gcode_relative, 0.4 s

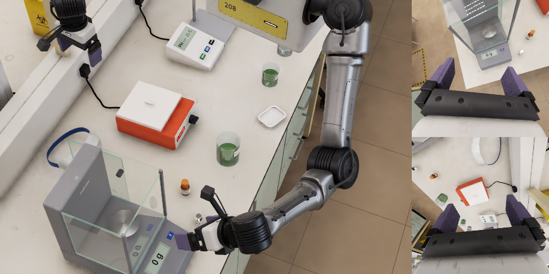R 375 -357 1327, 0 0 -100, 0 -100 0, 94. L 617 183 1242, 8 -76 -64, -90 22 -37, 94. Base. Camera 1196 601 2527, -51 -34 -79, -56 83 0

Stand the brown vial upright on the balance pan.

T2 G91 G1 X-15.3 Y-12.7 Z-12.7 A2.5 B-3.8 C0.9 S91.0
